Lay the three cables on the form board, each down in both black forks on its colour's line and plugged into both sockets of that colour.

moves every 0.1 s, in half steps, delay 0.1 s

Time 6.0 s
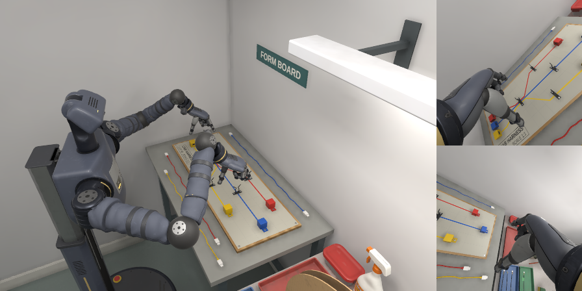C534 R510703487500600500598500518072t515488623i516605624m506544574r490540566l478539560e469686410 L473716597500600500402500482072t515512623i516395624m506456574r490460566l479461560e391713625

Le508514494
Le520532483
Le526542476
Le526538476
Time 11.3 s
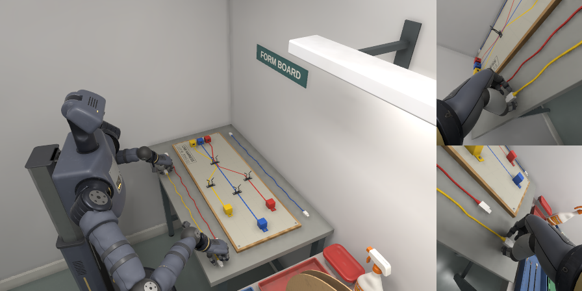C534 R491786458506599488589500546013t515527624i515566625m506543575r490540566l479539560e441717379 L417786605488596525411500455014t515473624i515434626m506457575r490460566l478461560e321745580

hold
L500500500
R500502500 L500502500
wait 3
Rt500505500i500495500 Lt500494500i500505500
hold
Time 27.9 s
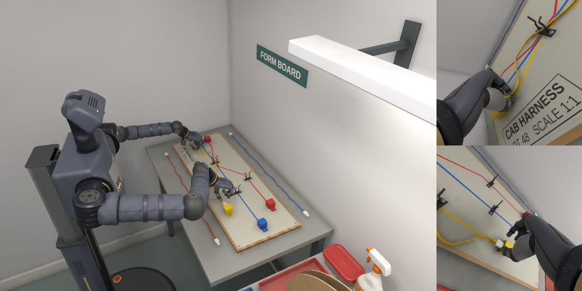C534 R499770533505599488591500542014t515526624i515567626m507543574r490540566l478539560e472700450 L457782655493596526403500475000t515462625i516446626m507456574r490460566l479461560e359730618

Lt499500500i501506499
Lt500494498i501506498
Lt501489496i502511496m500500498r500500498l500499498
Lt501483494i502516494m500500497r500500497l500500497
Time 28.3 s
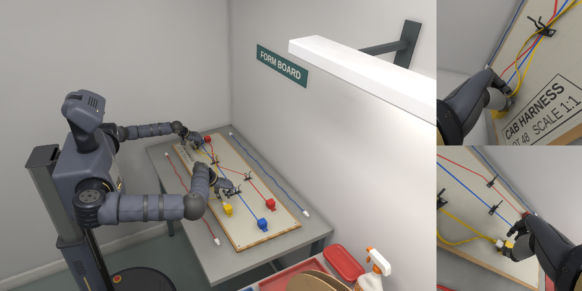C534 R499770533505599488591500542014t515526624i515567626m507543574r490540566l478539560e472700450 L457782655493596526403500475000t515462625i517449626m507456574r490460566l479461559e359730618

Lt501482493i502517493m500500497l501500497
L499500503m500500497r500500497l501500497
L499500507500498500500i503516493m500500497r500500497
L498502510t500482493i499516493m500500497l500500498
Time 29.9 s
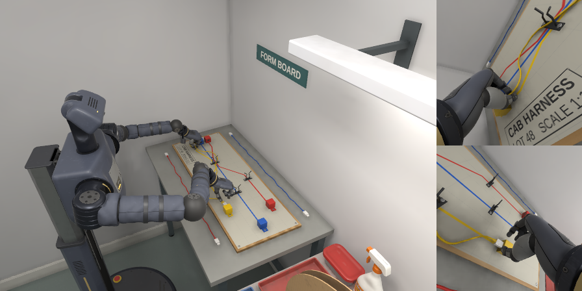C534 R499770533505599489591500542014t515526624i515567626m507543574r490540566l478539560e472700450 L455782659493596526404500473000t523458624i520449626m507455563r490458556l478458551e359729619

L503504496500492500500t492510500i496490500m500502508r500501505l501503505
R500498500 L508504485500492500500t491514500i491483500m500500506r500501508l501502507
L510498484500494500500t493514501i496485500m499500506r500501507l500501506
L509496486500496500500t495512501i497488500m499500504
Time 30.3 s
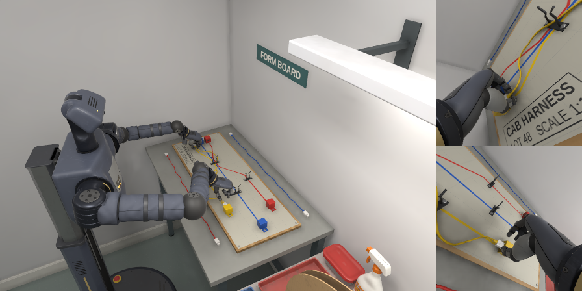C534 R499770534505599488591500542014t515526624i515567626m507543574r490540566l478539560e472700450 L456783658491596526405500467009t516470624i516436625m507456571r490460564l479461558e360732618

R501500497 L507496492t498504501i498495500r500500502l500500502
L503496496t499500500i499499500
R500496500 L499484498t500499500i500501500m500500501
R500490500 L497466499t501499500
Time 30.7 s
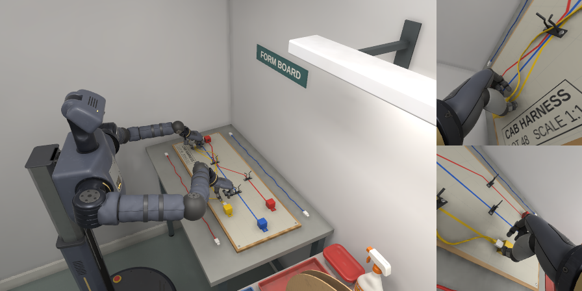C534 R499770533505599488591500542014t515526624i515567626m507543574r490540566l478539560e472700450 L457781656491596526406500467014t514474625i515432625m506457574r490460566l478461560e361732618

R500482500 L498448501
R498478501 L498432501
R498478501 L498432501
R500484500 L499450498
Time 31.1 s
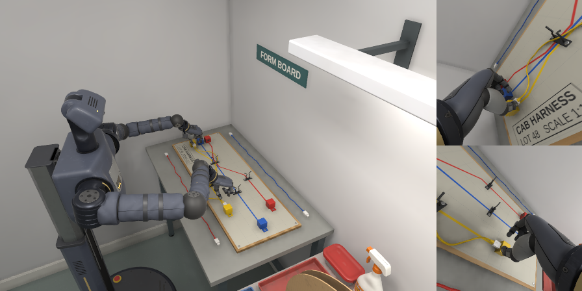C534 R499766533505599489591500542014t515526624i515567626m507543574r490540566l478539560e472698449 L457768656491596526406500467014t515474625i515433625m506457574r490460566l478461560e360726621

R500490500 L500470500
hold
hold
hold
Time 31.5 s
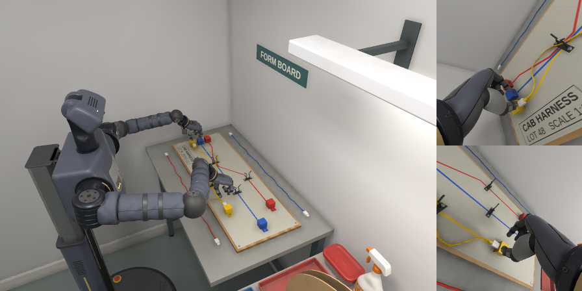C534 R499764533505599488591500542014t515526624i515567626m507543574r490540566l478539560e473697449 L457764656491596526406500467014t515474625i515433625m506457574r490460566l478461560e360724622

B503500505
B511500519
L500500500500498500500 B521501537
L502504504 B529501552
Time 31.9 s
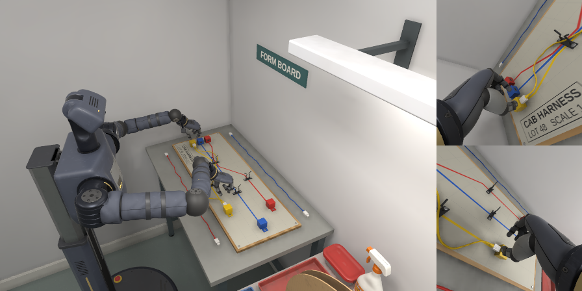C534 R500764541506599489589500546014t515526624i515567626m507543574r490540566l478539560e479697456 L452764662490596525408501461014t515474625i515433625m506457574r490460566l478461560e357724622

R504504507 L501506506 B533502556
B530501552
B523501539
B512500520
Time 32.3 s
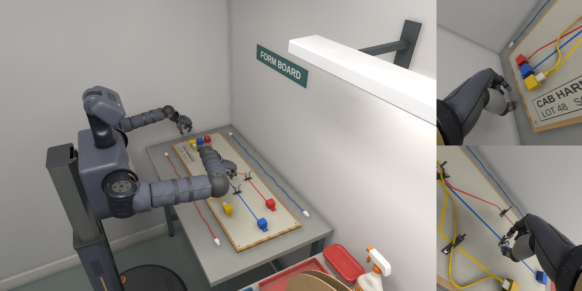C534 R504765563507599489581501558014t515526624i515567626m507543574r490540566l478539560e492697473 L439765676486596523414500449014t515474625i515433625m506457574r490460566l478461560e351724623

R496496493 L499494494 B507500499
R498496492 B512500476
R504498494 L504498495 B523499457
R512506498 L513504500 B531499445
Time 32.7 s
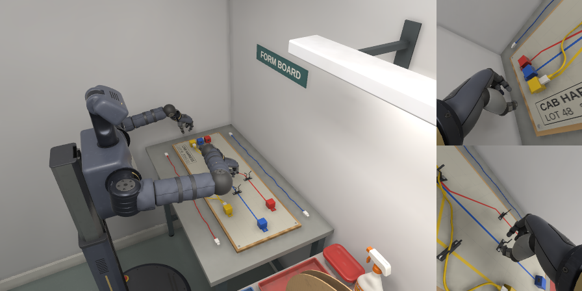C534 R511763560508599489584500555014t515526624i515567626m507543574r490540566l478539560e499697473 L451764675488596524412501452014t515474625i515433625m506457574r490460566l478461560e362725627

B532498444
L506500499501502502500 B529499450
B520499465
L487494497 B509500485
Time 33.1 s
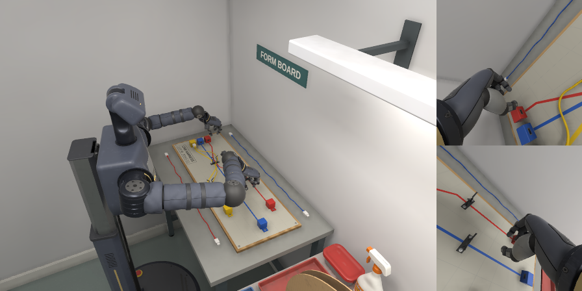C534 R533765544505599489591501542014t515526624i515567626m507543574r490540566l478539560e506697460 L491765667490596526406500466014t515474625i515433625m506457574r490460566l478461560e393724632

R490494503 L488498502499498498500
hold
hold
hold
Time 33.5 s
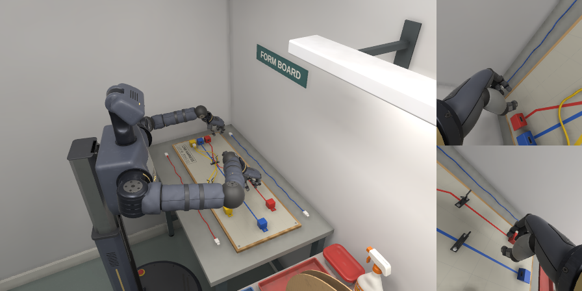C534 R532764544505599488591500542014t515526624i515567626m507543574r490540566l478539560e506697459 L490764667491596526406500466014t515474625i515433625m506457574r490460566l478461560e393724632

hold
L499498498
hold
hold
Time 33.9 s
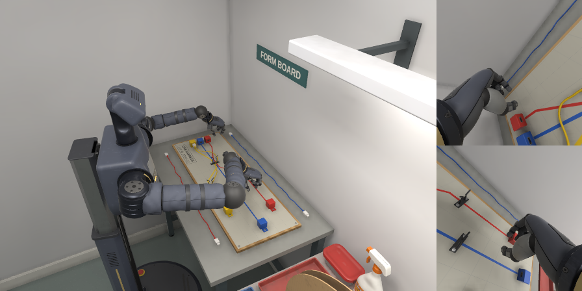C534 R532764544505599488591500542014t515526624i515567626m507543574r490540566l478539560e506697460 L490764666491596526406500466014t515474625i515433625m506457574r490460566l478461560e393724632

hold
R490504485 L482502496
R477506469497500499500 L459506490503498501500
R463510449496500497500 L432510481
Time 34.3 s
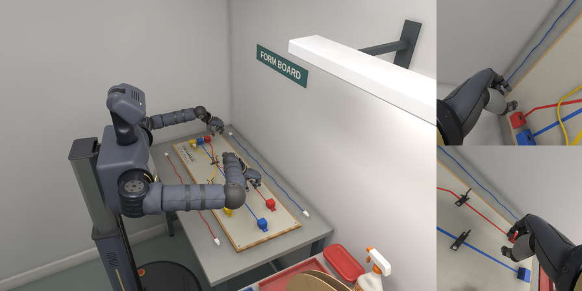C534 R530765541505599488591500542014t515526624i515567626m507543574r490540566l478539560e506697457 L486765666491596526406500465014t515474625i515433625m506457574r490460566l478461560e389725631

R450512438496500497500 L414512477504498503500
R445512427495500498500 L402512476505496502500
R445508425495500498500 L399508474506496504500
R445504425495500498500 L397504474505496504500
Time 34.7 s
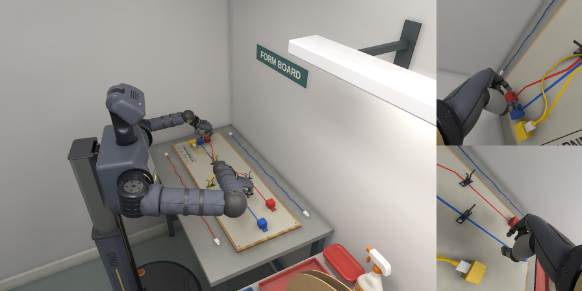C534 R519767526507599485591500542014t515526624i515567626m507543574r490540566l478539560e507697446 L466767661489595529407501464014t515474625i515433625m506457574r490460566l478461560e371729622

R444500426495500498500 L397500474505496504500
R444498426493500499500 L395498475506496504500
R444498426493500499500 L397498474506496504500
R444500426494500496500 L398500476505496504500e427508411
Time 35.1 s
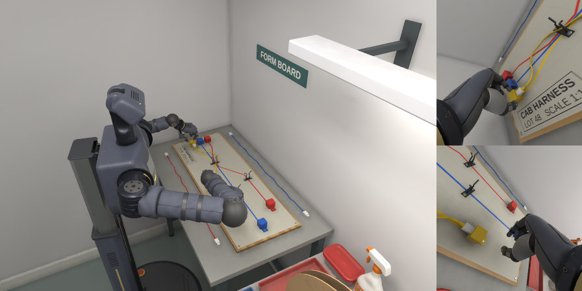C534 R509767512509598481591500542014t515526624i515567626m507543574r490540566l478539560e506696438 L447767656487594533408500461014t515474625i515433625m506457574r490460566l478461560e357731611

R444506426494500496500 L398504476504496503500e446532391
R444516426493500499500 L400516475504496503500e456540376
R447526428493500499500 L404526475504496503500e470534376
R455536438 L417534480504498503500e475516396
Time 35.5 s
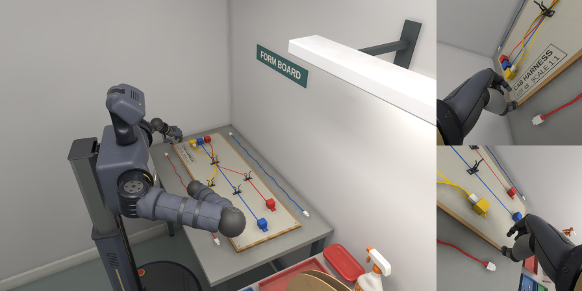C534 R495770494511597477591500542014t515526624i515567626m507543574r490540566l478539560e504698427 L422770651484592535409500458014t515474625i515433625m506457574r490460566l478461560e343738581

R463540449497500499500 L435540484504498503500e486510415
R475532468 L460534492e494506445
R486522482 L478524496
R495512494
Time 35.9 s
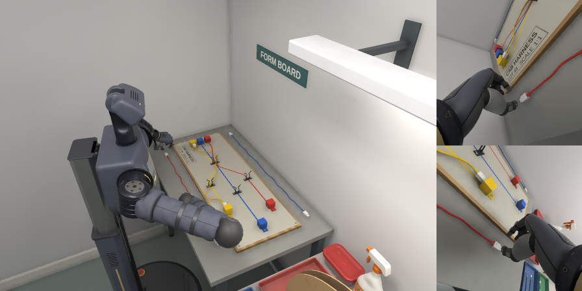C534 R489777486512596476591500542014t515526624i515567626m507543574r490540566l478539560e502703423 L412776648483591537409500458014t515474625i515433625m506457574r490460566l478461560e341739568

R497504499498500501500 L497504499
R500500500
hold
L500500500
hold
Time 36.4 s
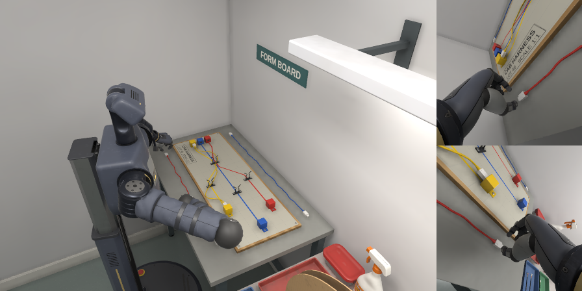C534 R489777486511596475591500542014t515526624i515567626m507543574r490540566l478539560e502703423 L412777648483591537409500458014t515474625i515433625m506457574r490460566l478461560e341739568

hold
R497516499500498500500 L503518496
R495534498500496500500 L505534493
R496540500e505508518 L505540493
R498536501e514488536 L503536496
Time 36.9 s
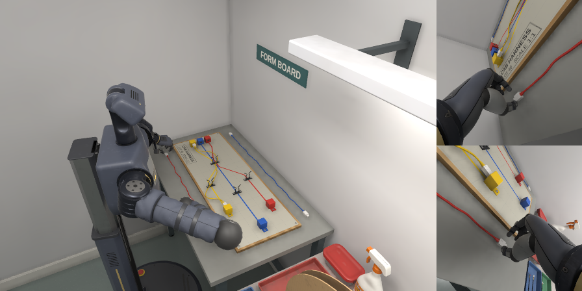C534 R488783486512596475590500544014t515526624i515567626m507543574r490540566l478539560e502705424 L413783647483591537409500458014t515474625i515433625m506457574r490460566l478461560e342741566

R500526500e514482536 L500528500
R500514500e507488523 L498516501
R500506500e504494512 L499506498
hold
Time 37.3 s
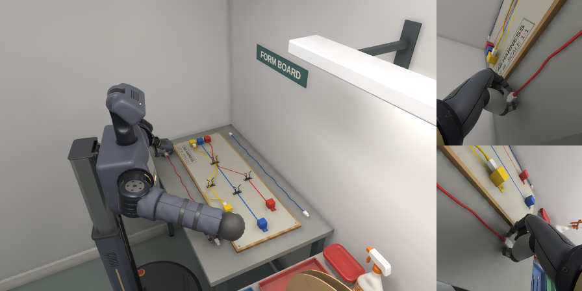C534 R488786486512596476590500544014t515526624i515567626m507543574r490540566l478539560e504702430 L413787647483591537409500458014t515473625i515433625m506457574r490460566l478461560e343742565

hold
Ri499500500
hold
Lt501500499
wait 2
Rt500503500i500495500 Lt500497500i500504500
Rt500504500i501495500 Li500505500
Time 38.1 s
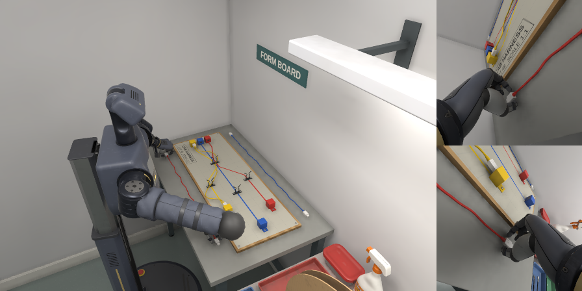C534 R488786486512596476590500544013t515527624i515567626m507543574r490540566l478539560e504702430 L413787647483591537409500458013t515473624i515433625m506457574r490460566l478461560e343742564

Ri501494500
Rt500504500i501493499 Lt500497501i501506500
Rt500503500i501493499 Lt500497500i501505500
Rt500503500i501494500 Lt500496500i501506500
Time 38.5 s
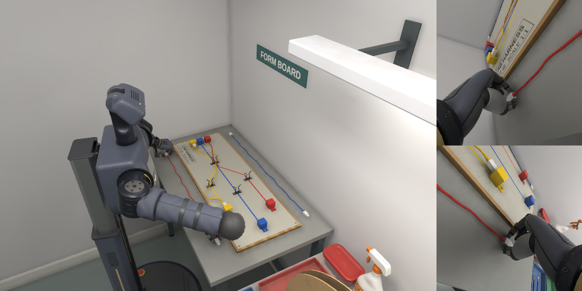C534 R489786486512596476590500544007t515531624i515561626m507543574r490540566l478539560e504702430 L413787647483591537409500458008t515470624i515438626m506457574r490460566l478461560e343742564

Rt500502499i500496499 Lt500497500
Rt501509497i502490496m500500498r500500498l501501498 Lt500493498i501508497m500500499r500500499l501500499
Rt502516494i503484493m500500497r500500497 Lt501486496i502514495m500500497r500500497l501500497
Rt502518494i503483493l501501497 Lt502484494i503516493
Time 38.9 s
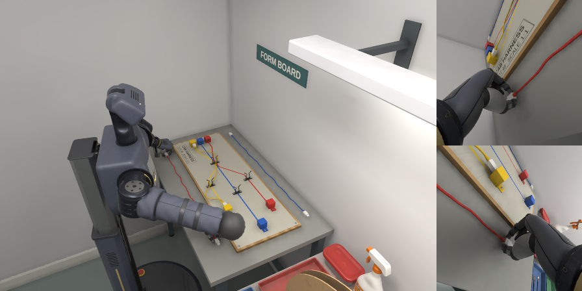C534 R489786486512596476590500544004t515532624i516559625m507544572r490540564l479539558e504702430 L413787647483591537409500458005t515468624i516441625m506456574r490460565l479461559e343742564

Rm500500497r500500497 Lt501490497i502510497m500500497r500500497
Rm500500497r500500497l500500498 Lt501492498i501508498m500500497r500500497l501500497
Rm500500497l500500498 Li501508497m500500497
Rm500500497r500500497l500500498 Lt501489497i501510496m500500497r500500497
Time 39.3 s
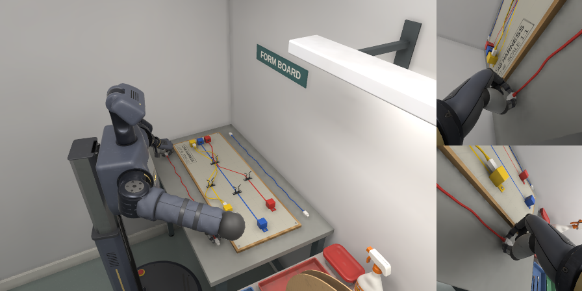C534 R488787486512596476590500544004t515532624i516559625m507544569r491540561l479540556e504702430 L413787647483591537409500458005t515468624i516441626m506456570r490460561l479461555e343742564

Lt501492498i501508498m500500497r500500497l500500498
R500498500m500500497r500501497l500501498 L500498500i501507498m500500497l500500498
R500482500 L500480500m500500497r500499497l500499498
R500460500t501514496i502486495m500500497l500501498 L501458502500498500500m500500497
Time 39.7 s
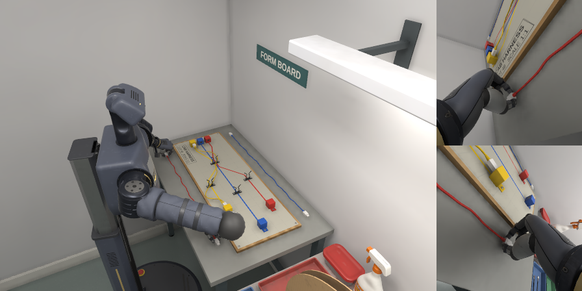C534 R488786486512596475590500544004t515532624i516559625m507544566r491541558l479540554e504702430 L413786647483592536409500457005t515469624i516441626m506456567r490460559l479461553e343742564

R501436502500498500500t500508498i501492498r499501498l500501498 L502430499m500500497l500499499
R505422504t500507498i501494498m500501498 L502408499500498500500m500499498r499499499l500499499
R517424511499496498500i501493498r499501499 L506400504500496500500m500499498e502496535
R532430522500494500500t501507498r500502499 L510406506500494500500t501490497i502509497r500498499l500499499e520516539
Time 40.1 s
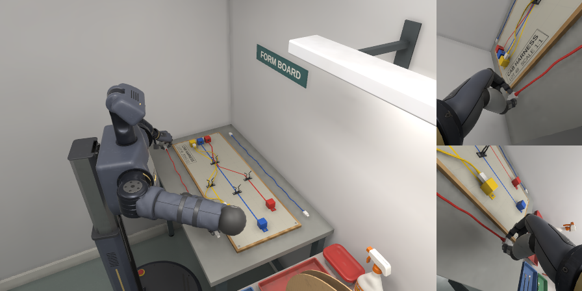C534 R489772487512596476589500545005t515532624i516560625m507544563r490542556l478542551e504694428 L413770647482591536410500456005t515469624i516441625m506455564r490459557l479459552e340739569

R543426527 L514428509500494500500t501488496i502511496e519512542
R551422530500496500500 L515450512501496502500t501486495i502513495
R564440541500494500500 L517468516501494502500t501488496i501511496
R580468551500494500500 L523480518500492500500t501492498i501507498
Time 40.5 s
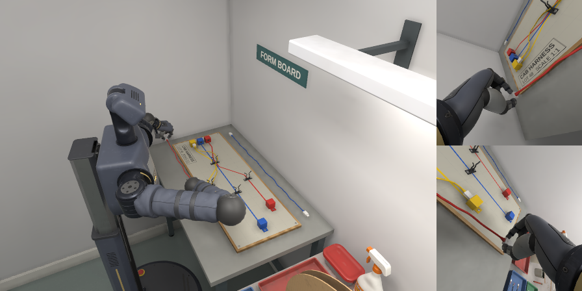C534 R501756494513596476587500549005t515532624i516560625m507545563r490543556l478542551e503677425 L416755649480591536412500452005t515468624i516442625m506455563r490457556l478458551e344740580

R590488557500494500500 L528490519500492500500r499500500
R593498558500494500500t501509498i502491497 L529498521500492500500
R591500559502492499500t501510497i502489496 L529500521500492500500
R589500560502492499500t501512496i502487495 L527500518500492500500
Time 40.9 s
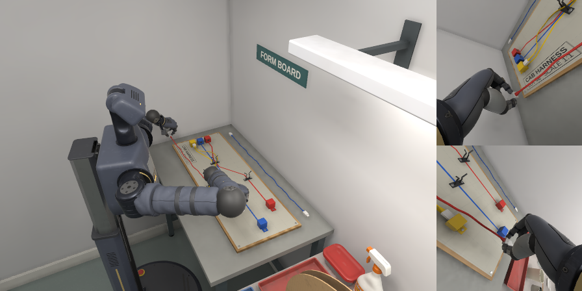C534 R520754506514596476585501553005t515532624i516559625m507545563r490543556l478542551e505675431 L422754654478591534415500447006t515468624i516441625m506455563r490457556l478458551e350742588

R589500560501494497500t501514496i502486495 L527498518500494500500
R589502560502494499500t502516495i503484495 L529500517500494500500
R590502562500492500500t502517494i503484494 L531500516500492500500
R588502562500492500500 L531500516500492500500
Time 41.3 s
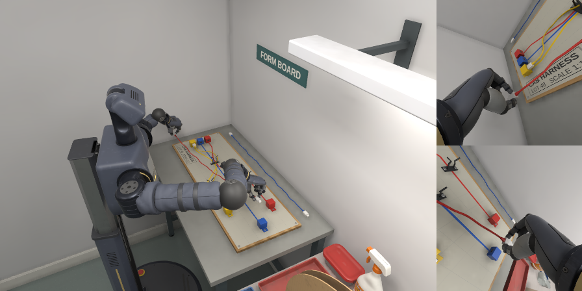C534 R537754518515596477583501556005t515533624i517559625m507545563r490543556l478542551e506676438 L428754657477591533418500443006t516468624i516441625m506455563r490457556l478458551e354742594

R587502563501494497500 L531500516502492499500
R587502563501494497500 L530500514502494499500
R587502563501494497500 L530500514500494500500
R585502564502494499500 L531498513500492500500
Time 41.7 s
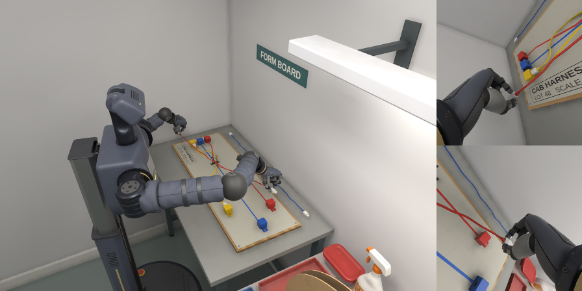C534 R558754533516596478579500561004t515533623i517559625m507545563r490543556l478542551e507681456 L435754660475591532421500438006t516468624i516441625m506455563r490457556l478458551e361743602

R576502560500494500500 L531500511500492500500
R564502550499494498500 L525500510500494500500
R545502535501496497500e486540557 L516500505
R526504520e489532535 L510498502
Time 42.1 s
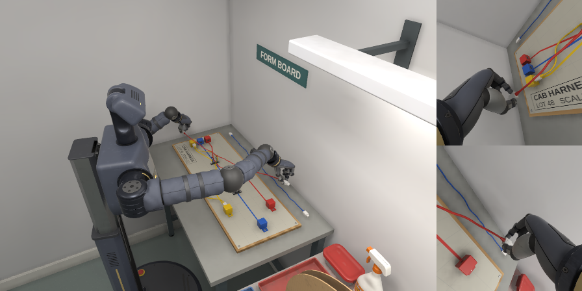C534 R572754544517596479577500564004t515533623i517559625m507545563r490543556l478542551e504689471 L440754663473591531424500435005t516468624i516441625m506455563r490457556l478458551e366742607

Re496518513
R503502501t502513496i501486495
Rt502508498i500491497m500500499l500500499
Rt501506499i500493498
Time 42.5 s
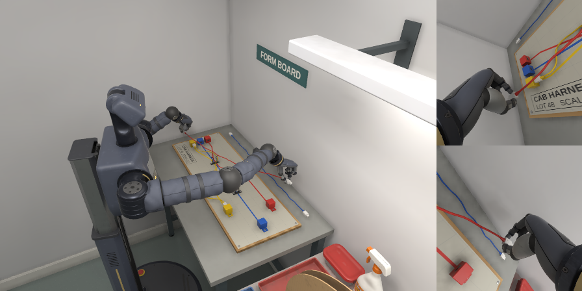C534 R574754545518596479577500564005t516532624i516559625m507545563r490543556l478542551e503691473 L441754662473591531424500435005t516468624i516441625m506455563r490457556l478458551e367743608

hold
R499500498i501494498 L500500500500498500500
Rt501508498m500500501
hold
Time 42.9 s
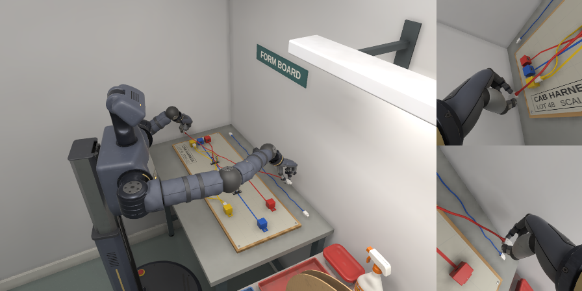C534 R574754545518596479577500564006t516532624i516559625m507545562r490543555l478542550e503691473 L441754663473591531425500434005t516468624i516441625m506455563r490457556l478458551e367743608

hold
R500502500500498500500 L499502498
R500520500 L500518500496502497500
R500542500501500502500e495540503 L501540502495502496500e491506478
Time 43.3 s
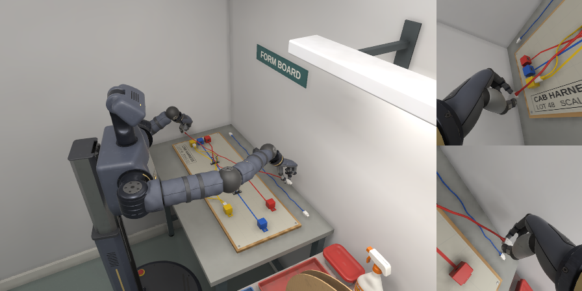C534 R574756545518596479576500564006t516532624i516560625m507545563r490543555l478542550e503692473 L441756662474592530424500434005t516468624i516441625m506455563r490457556l478458551e367744607

R498568501504500503500e491566505 L503566505493502495500
R496582497505500504500e488564506 L508580512492502493500
R482568487504504503500e498544483 L530566527492508493500
R469540475503512501500e509522457 L556538543495516496500t501490498i501509497
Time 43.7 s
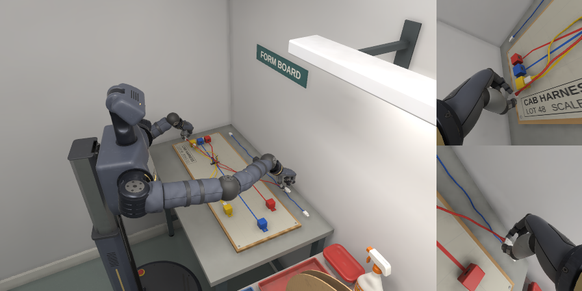C534 R573769545515597481577500564006t516532624i516560625m507545563r490543555l478542550e502702474 L443769664478594526423499436005t516468624i516441625m506455563r490457556l478458551e366746603

R460518466502518499500e515506445 L573516550499520498500t501488497i501511496
R455504465500520500500t500509497i501491497e512494444 L580504551499520498500t502486496i502513495
R450498465500520500500t501511497i502489497e511492452 L585496546501520497500t502485495i503515495
R450500472499518503500t501513496i502487496 L588496536502518499500t502483494i503516494
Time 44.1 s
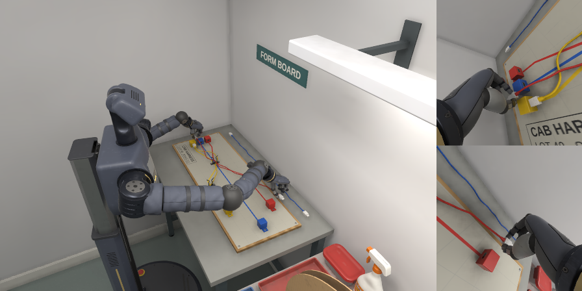C534 R564773538513597481584499554005t516532624i516560625m507545563r490543555l478542550e504704464 L458773675482595526415499447000t516465624i517446624m506455563r490457556l478458551e375743612

R446500496499516503500t501514496i502486495 L588500509502516499500t502486495i502511496
R445502524498514501500t502516495i503484494 L582502480500514500500i501511495
R452502547498508501500t501517494i503483493 L561504453499510498500t504488497i500504499
R465506559t501514495i502486495 L537512445m500500501l500500501
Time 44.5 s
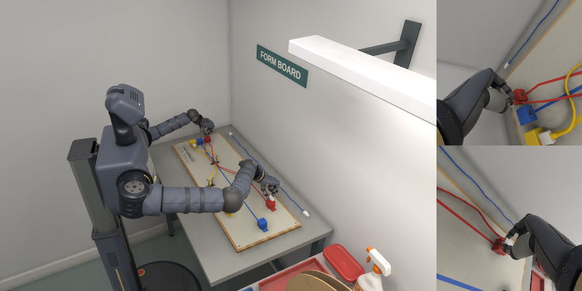C534 R552773538511597479590499544005t516533624i516559625m507545563r490543555l478542550e505704461 L476772675485595529410499457000t511461622i518454621m506455563r490457556l478458551e388740621

R480510540t501507498i501493498m500500499 L516512460t504504502i498490504m500501504r500501503l501501503
R491508514t500506498 Lt504499502i499495504m500502512r500503510l501503509
Ri501493498 L498500496i499497503l501502508
Lt501496500i500503500m500500507
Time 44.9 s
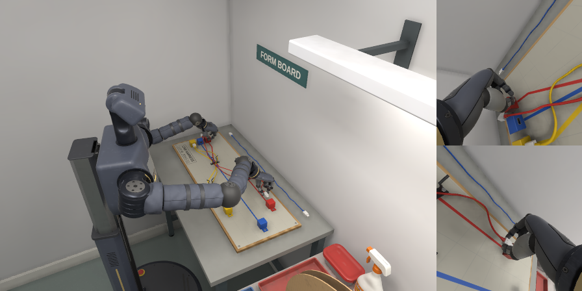C534 R549774545510597479590500544005t516532624i516560625m507545562r490543555l478542550e503705469 L479774668486595529410500457000t515462624i516446626m506457570r490460562l479461556e390743619

Rm500500501 Lr500500502
Lt501491497i502511496m500500499r500499499l500500499
L498494501498500501500t501489496i502512495m500500498r500500498l500500498
L498476505496500505500t501496498i501505498r500500499l500500499
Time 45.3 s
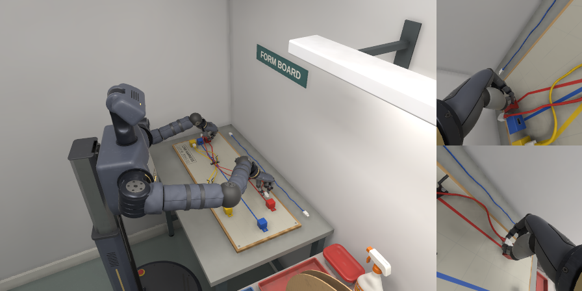C534 R549774545510597479590500544005t516532624i516560625m507545563r490543555l478542550e503705469 L479774668486595528409499458000t515460624i517449625m506457573r490460565l478461559e390742619

L497462513489500510500t500507500i499492500m500500501r500500501
L491466527481500516500t500514500i498484500l501500501
L482480539476498524500
L478494545473498525500
